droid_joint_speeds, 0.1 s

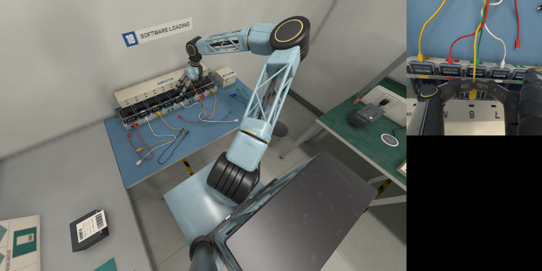R joints 67 60 70 99 -60 61 -70, 722 -254 949, 12 7 -99, 0 100 7, 0, tips 0 -13 158, 30 114 166, 0 8 161, -30 116 164. Torso joints 495. Base. Camera -3 163 1632, 44 -30 -85, -57 -82 0

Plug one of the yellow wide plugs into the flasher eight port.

[-0.01, 0.00, 0.00, -0.02, 0.01, 0.00, -0.01, 1.00, 0.000, 0.000, 0.000, 0.000, 0.000, 0.000, 0.000, 0.000, 0.000, 0.000, 0.000, 0.000, -0.001, 0.000, 0.000, 0.00]
